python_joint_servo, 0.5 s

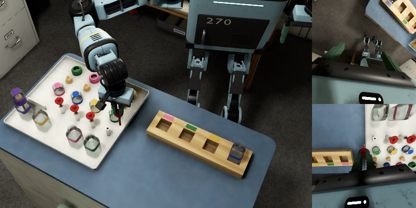R joints 93 64 -75 102 83 -92 47, 469 -381 970, 0 -1 -100, -17 -99 1, 12. L joints 132 53 -71 134 127 -105 89, 273 207 1197, 0 0 -100, 0 -100 0, 110. Torso joints 470. Base. Camera 1186 -163 2019, -59 -7 -81, -12 99 0
right.servo_j([1.616, 1.124, -1.313, 1.785, 1.453, -1.613, 0.813])
right.gripper.move(0.012)
left.servo_j([2.300, 0.917, -1.247, 2.335, 2.220, -1.830, 1.549])
left.gripper.move(0.110)
torso.move(0.470)
base.move(0.000, 0.000, 0.000)

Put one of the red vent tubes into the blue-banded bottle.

right.servo_j([1.697, 0.841, -1.329, 1.797, 1.467, -1.704, 1.043])
right.gripper.move(0.008)
left.servo_j([2.299, 0.917, -1.247, 2.335, 2.219, -1.830, 1.548])
